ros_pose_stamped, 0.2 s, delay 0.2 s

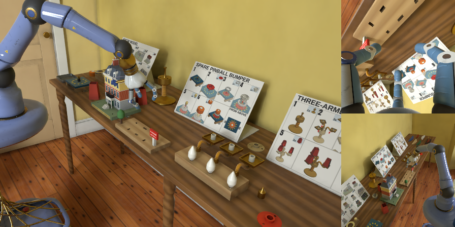R 563 -346 198, 39 2 -92, 88 30 38, 71, tips 0 -44 146, 38 22 147, -38 22 146. Base. Camera -68 -1307 701, 57 69 -44, 79 -62 4
pose: {position: {x: 0.5631, y: -0.3462, z: 0.1978}, orientation: {x: 0.578, y: 0.791, z: 0.126, w: 0.155}}
gripper: {position: 0.0712}
thumb: {thumb_x: 0.0000, thumb_y: -0.0438, thumb_z: 0.1464}
index: {index_x: 0.0378, index_y: 0.0216, index_z: 0.1465}
middle: {middle_x: -0.0377, middle_y: 0.0217, middle_z: 0.1464}
base: {forward: 0.0000, left: 0.0000, turn_left: 0.000}

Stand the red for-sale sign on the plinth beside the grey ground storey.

pose: {position: {x: 0.5399, y: -0.4179, z: 0.1535}, orientation: {x: 0.647, y: 0.734, z: 0.143, w: 0.151}}
gripper: {position: 0.0715}
thumb: {thumb_x: 0.0000, thumb_y: -0.0439, thumb_z: 0.1464}
index: {index_x: 0.0379, index_y: 0.0216, index_z: 0.1465}
middle: {middle_x: -0.0380, middle_y: 0.0218, middle_z: 0.1464}
